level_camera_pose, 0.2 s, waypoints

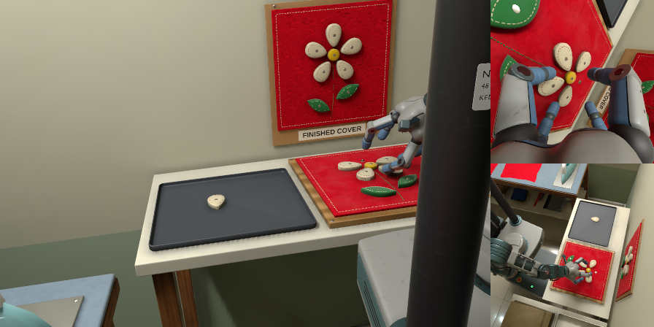R 305 349 873, -43 76 49, 15 -47 87, 81, tips 0 -51 157, 49 0 157, 0 49 157, -50 0 157. Camera 409, -3 38 93, 100 8 0
R576587468457576549515453587081t500500500i500500500m500500500r500500500

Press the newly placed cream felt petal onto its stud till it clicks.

R578585471462575554511446583080t500502500
